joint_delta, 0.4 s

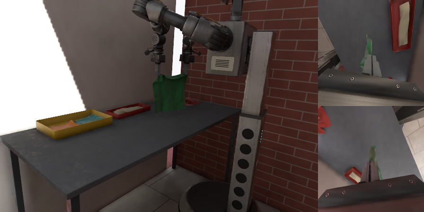R joints 115 3 -101 130 -66 12 158, 347 -33 300, 2 2 -100, -86 52 0, 2. L joints 114 23 -111 118 -68 15 64, 454 147 297, -1 -4 -100, 86 -51 1, 1. Torso joints 804. Base. Camera -293 1339 448, 50 -83 -25, -85 -53 4

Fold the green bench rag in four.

R500500500501500499501498 L500500500498499500498499 B500500500
